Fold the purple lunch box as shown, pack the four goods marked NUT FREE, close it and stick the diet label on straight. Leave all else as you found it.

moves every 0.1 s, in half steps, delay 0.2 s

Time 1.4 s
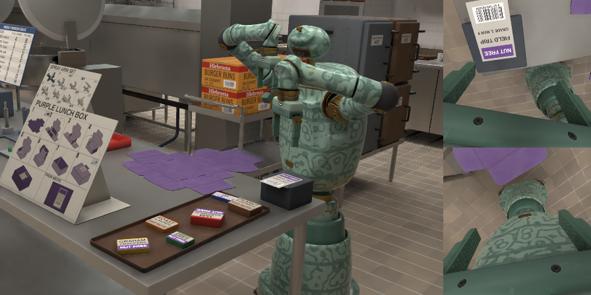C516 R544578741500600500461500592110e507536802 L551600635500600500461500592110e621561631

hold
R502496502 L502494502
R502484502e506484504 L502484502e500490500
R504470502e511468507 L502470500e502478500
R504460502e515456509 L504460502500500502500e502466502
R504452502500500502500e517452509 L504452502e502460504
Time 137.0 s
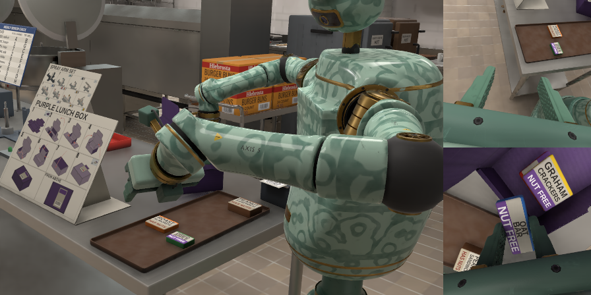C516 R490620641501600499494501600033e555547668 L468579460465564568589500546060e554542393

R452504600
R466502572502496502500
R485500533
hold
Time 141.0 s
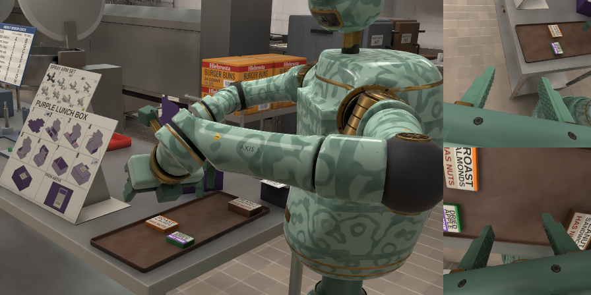C516 R490622574500600500537500593067e511568644 L468579460465564568589500546060e554542393

R458508402498530502500e455512408
R465508417498524502500e470514421
R480504452498514502500
hold
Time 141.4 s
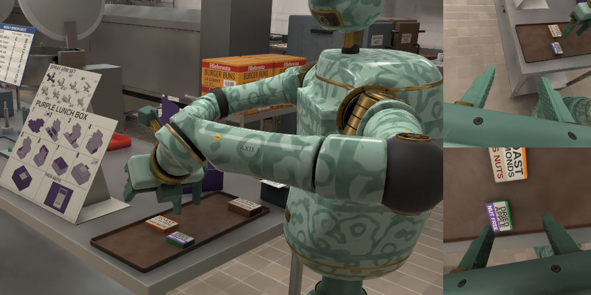C516 R480625551500600501558499582067e497570621 L468579460465564568589500546060e554542393

hold
R500500502
R500506500498500500500
R500534500
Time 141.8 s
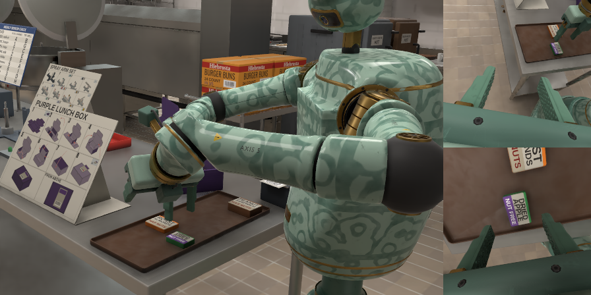C516 R477625545500600501563500578067e495571615 L468579460465564568589500546060e554542393

R500564500
R502578500
R502574502500500500484
R502546502
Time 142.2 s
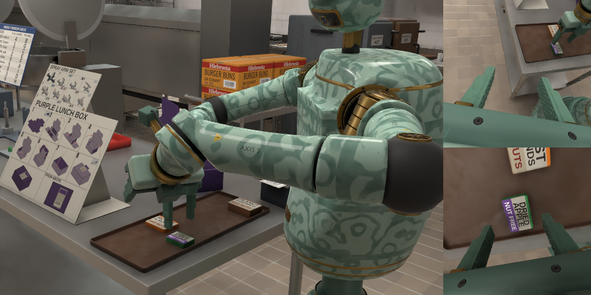C516 R477633545500600500563500578067e496576615 L468579460465564568589500546060e554542393

R500514500500500502477
R500502500
hold
hold
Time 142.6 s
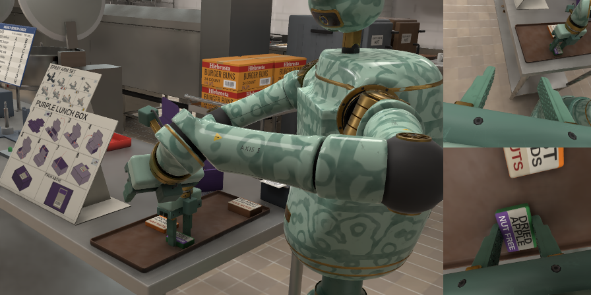C516 R477643545500600500563500578041e499582614 L468579460465564568589500546060e554542393

hold
R500498500
R500488500
R502452500
R504418506
R515410535500494500500e493450542
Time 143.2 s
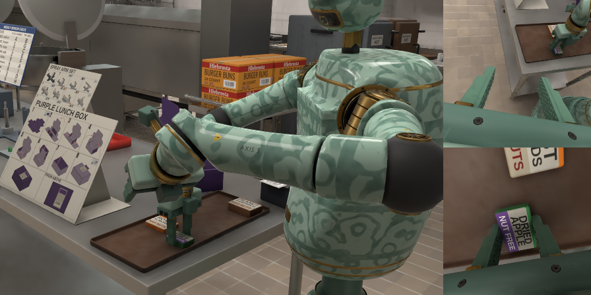C516 R477642545500600500563500578041e499581614 L468579460465564568589500546060e554542393

R531424569500484498500
R546452602500472498500
R554476623502464498500
R559488635502460498500
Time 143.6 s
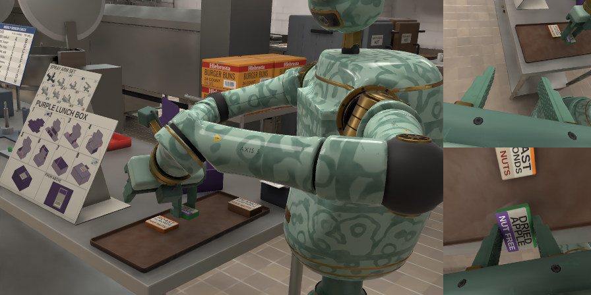C516 R480625553499600499558501581041e498571624 L468579460465564569589500546060e554542393

R561492639502458498500e613482619
R563492643502456498500
R556492647502456500500
R534494655500454500500
